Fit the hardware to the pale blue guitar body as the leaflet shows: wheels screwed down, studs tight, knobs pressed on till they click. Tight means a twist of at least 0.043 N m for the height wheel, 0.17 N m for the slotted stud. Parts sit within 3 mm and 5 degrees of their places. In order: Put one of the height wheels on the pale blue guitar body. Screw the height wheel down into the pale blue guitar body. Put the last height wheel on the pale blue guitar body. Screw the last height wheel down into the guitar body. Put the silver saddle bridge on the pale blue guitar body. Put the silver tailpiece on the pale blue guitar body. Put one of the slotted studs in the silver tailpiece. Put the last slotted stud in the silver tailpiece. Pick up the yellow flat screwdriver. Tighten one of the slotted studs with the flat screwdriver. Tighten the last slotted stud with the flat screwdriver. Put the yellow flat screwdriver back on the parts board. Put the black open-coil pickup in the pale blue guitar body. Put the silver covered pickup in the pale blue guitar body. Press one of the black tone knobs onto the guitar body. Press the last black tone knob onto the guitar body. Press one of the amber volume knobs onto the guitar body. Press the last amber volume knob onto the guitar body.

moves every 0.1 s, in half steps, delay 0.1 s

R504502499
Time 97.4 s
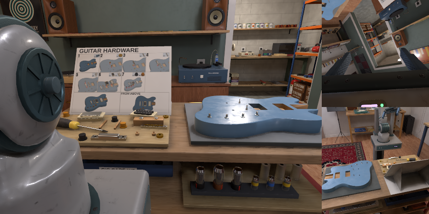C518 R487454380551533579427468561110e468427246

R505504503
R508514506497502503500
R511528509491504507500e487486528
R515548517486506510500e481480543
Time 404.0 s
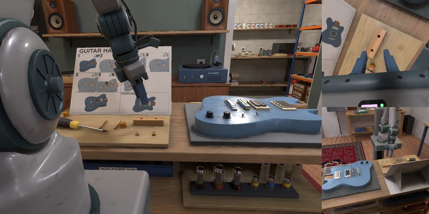C518 R486545392524593528545515412036e466423321

R436526508485516483500
R448534506488514487500
R468540503492512492500
R484540502497510497500
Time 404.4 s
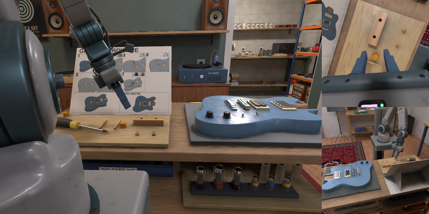C518 R473550393536592515535501406036e451427328

R496528501
R502514499500502500500
R502504501
hold
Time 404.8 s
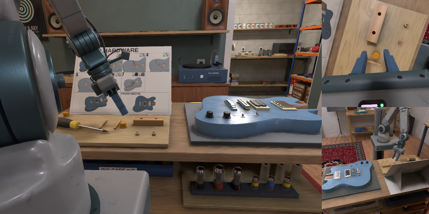C518 R472555393538591513532500405036e446431333

R502504501498498501500
R502510501498490501500
R503518503501480502500
R501522502501478502500
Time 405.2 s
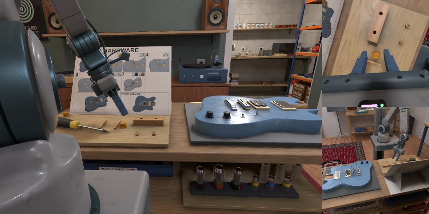C518 R472556394538592515536500407036e446431333

R502524501498482501500
R502524501498488501500
R502522501500492500500
R502522501
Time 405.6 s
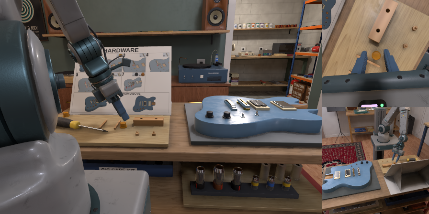C518 R472560394535592518547500412036e446432335

R502522501
R502520501
R504518501
R504514501
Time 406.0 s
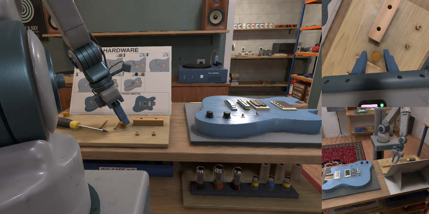C518 R472564394535592519548500412036e444435338

R502512501
hold
hold
R502502501500500500476
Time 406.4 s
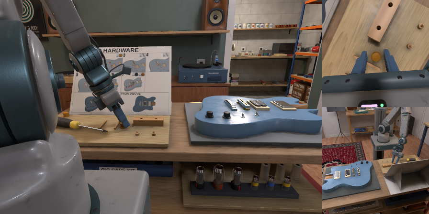C518 R472566394535592519548500412036e443436340

hold
hold
hold
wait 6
R502480501
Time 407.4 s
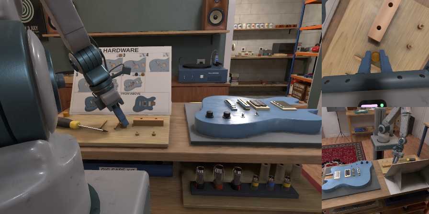C518 R472566394535592519548500412018e443436340

R504458501501500502500
R506440500501498504500
R515432500501494504500
R537430500507492509500
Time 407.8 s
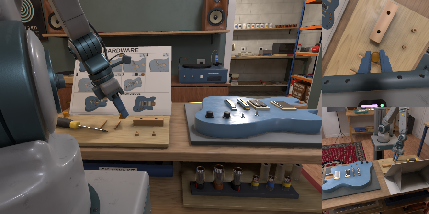C518 R472556394534592520549501413018e447431334

R563434497510490514500
R588452496513488515500
R602472494513488515500
R616488492508488512500e548492478
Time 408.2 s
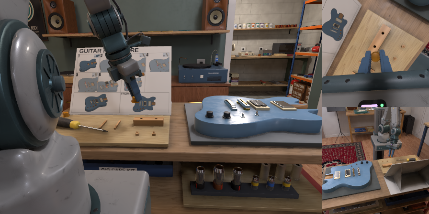C518 R486543393524592530555512417018e462423321

R630496489504490507500e540498493
R634502488501490504500e540502501
R631504486499490498500
R631506484497490497500
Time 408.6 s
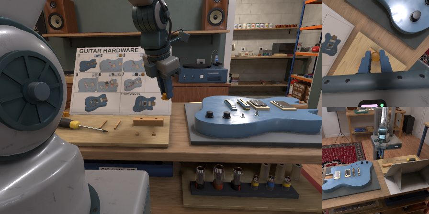C518 R510541391517592534560517422018e477422319

R630504482496490495500
R630504482495492491500
R626506483492494486500
R616506484489496484500
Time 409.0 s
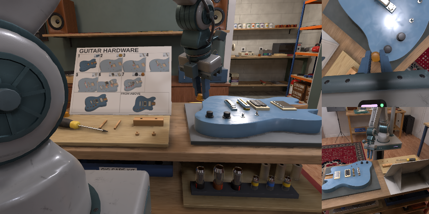C518 R537541388520592533566512426018e490425320

R606508487490496486500
R594510486493496490500
R580514488495496491500
R560520492
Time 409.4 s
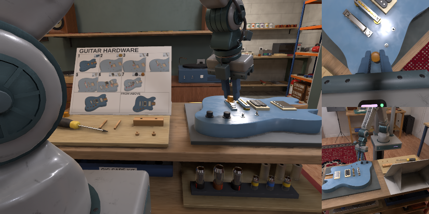C518 R557543386527592528569502428018e499430325

R543526496499498496500
R527522499499498498500
R514512498
hold
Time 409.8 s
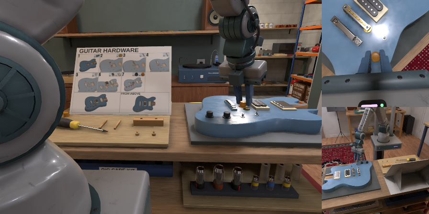C518 R565547385529592527570499429018e505434326

hold
R502504499
R504510499
R506518498
R506522498
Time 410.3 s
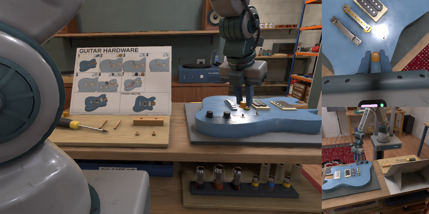C518 R565547385529592528570499429018e506434326

R504522499
R502522499
R502524499
R504520501
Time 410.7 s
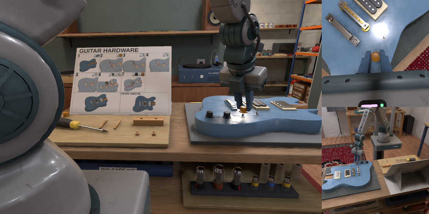C518 R565551385529592528570500429018e508435328

R504516501
R504512499
R502510499
R502510499
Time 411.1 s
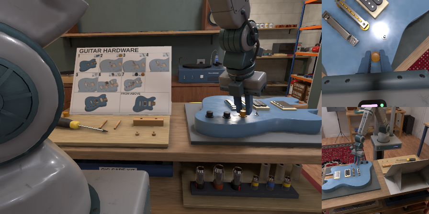C518 R565554385529592528570499429018e509437329

R502510499
hold
hold
R504502499500500500500
hold
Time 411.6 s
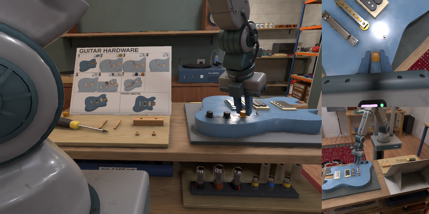C518 R565554385529592528570499429018e510437329

hold
hold
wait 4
R504502499500500500514
R504502499500500500513
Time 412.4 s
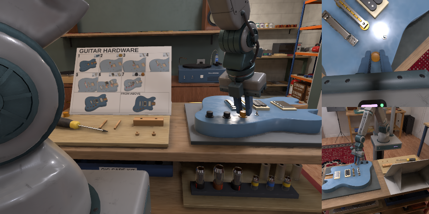C518 R565554385529592528570499429018e510437328

hold
hold
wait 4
R502506499
hold
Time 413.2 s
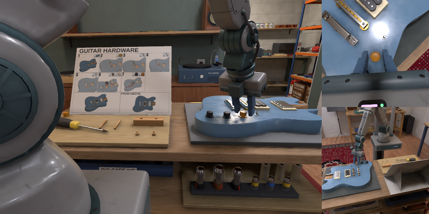C518 R565554384529592528570499429031e510437328

hold
R504500499
R502486501
R497470503499498502505
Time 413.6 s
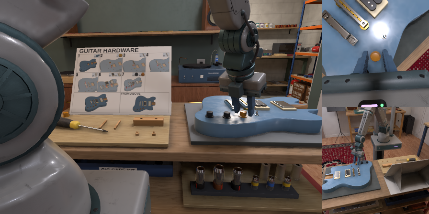C518 R565554384529592528570499429031e509437328

R472464510499492502500
R444466516499486502500
R417476521500480506500
R401486526500476508500
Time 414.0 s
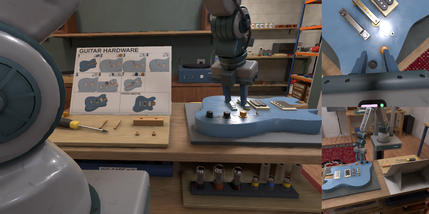C518 R557546387526592529575500434036e504432325

R388496529501474510500
R376500533503472510500
R374502533504470507500
R376504531504470505500
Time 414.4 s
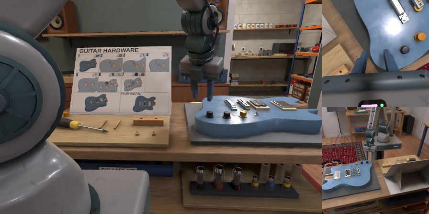C518 R531544393514593535586506449036e497428321

R378504532502472501500
R378504532501474496500
R379502530500474492500
R381502529500474492500
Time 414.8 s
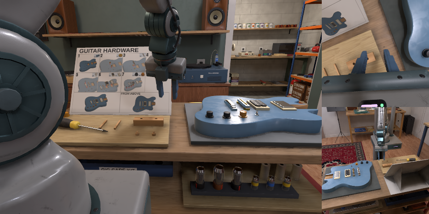C518 R504544400508592538595505468036e488425321

R382502531499474490500
R382504531497474490500
R380504531497474490500
R382502531497474490500
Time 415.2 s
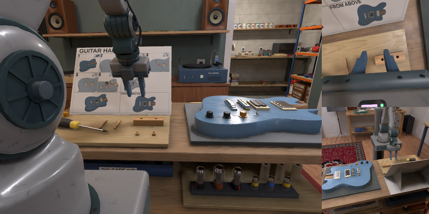C518 R478544406507592538599498486036e474425325

R378502532498474492500
R376502533498474494500
R376504533498474499500
R376504531499472502500
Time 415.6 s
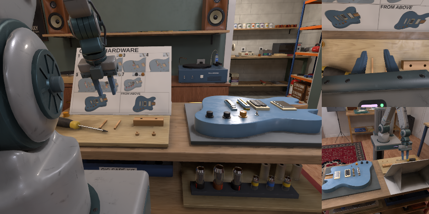C518 R451544412505592538600492505036e460426328

R379504530500472506500
R386506530501472510500
R397512527503474510500
R409520523505478509500
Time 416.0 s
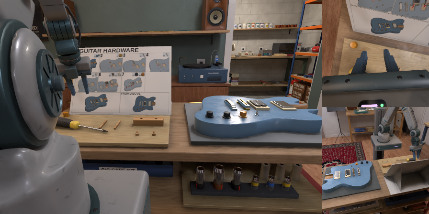C518 R426545418494592538597496525036e454429333

R424528519504480507500
R442536516504484505500
R468540511504488505500
R485538506503490503500
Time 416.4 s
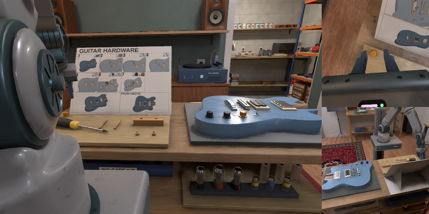C518 R410551422485591540593499537036e451434341

R499526502
hold
hold
hold
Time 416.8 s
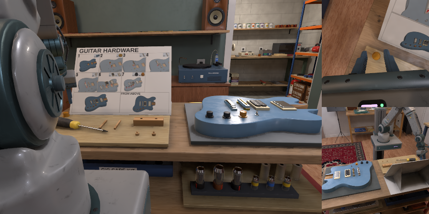C518 R409555422483590540592499540036e450437344

hold
hold
R506500500
hold
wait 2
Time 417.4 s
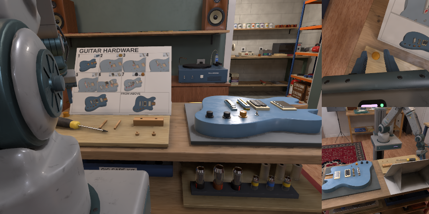C518 R409555422483590540592499540036e450437344

R504514499
R504526499
R502532499
R502532501
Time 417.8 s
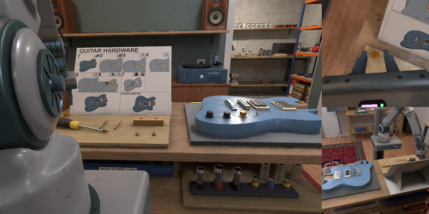C518 R409557422483590540592499540036e450438345

R504528499
R504524501
R504520501
R504518501
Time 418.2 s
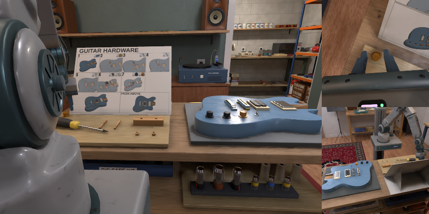C518 R409563422483590540592499540036e448441348

R504512501
R504510499
hold
hold
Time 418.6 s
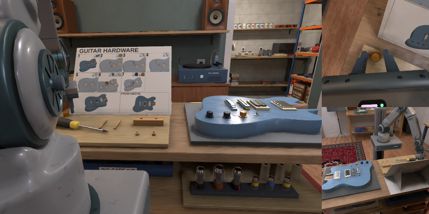C518 R409565422483590540592499540036e447442350

hold
R504502501499498502477
hold
R506504500500500500500
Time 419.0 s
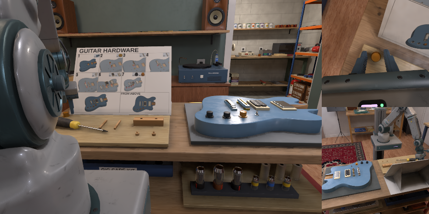C518 R409565422482590540591500541032e448442350

hold
hold
hold
R504482501
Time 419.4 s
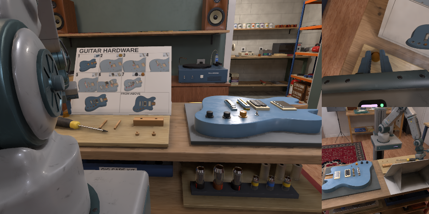C518 R409565422483590540591500541018e448442350

R504458501
R510434499498506501500
R520426497496514499500
R548426493495520495500
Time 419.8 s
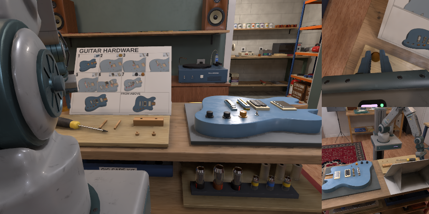C518 R409557422483590540592500539018e450438345

R579434486496522493500
R611452479495526491500
R628472475495528491500
R634490475497528490500
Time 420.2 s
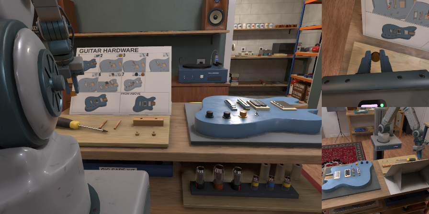C518 R424543419494592539597496524018e453430334

R638498474500528492500
R638502474499526498500
R636502474501526502500
R636504474502526506500
